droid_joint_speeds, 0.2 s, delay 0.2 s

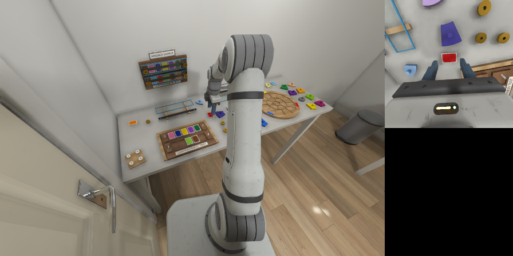R joints 7 34 95 0 51 -101, 622 -70 872, 1 0 -100, -100 -8 -1, 55. Torso joints 415. Base. Camera 1 138 1444, 65 -10 -75, -15 -99 0

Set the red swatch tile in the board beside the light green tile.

[0.00, 0.05, 0.03, 0.00, -0.07, 0.02, 0.50, -0.001, 0.000, 0.000, 0.00]
